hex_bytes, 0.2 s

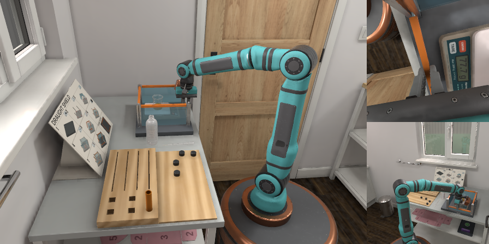R 31 709 1380, 0 100 0, -99 0 -11, 11. Base. Camera 1572, 1 50 87, 100 -2 0

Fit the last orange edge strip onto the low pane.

8047FA7FF7FE809800C37800800800
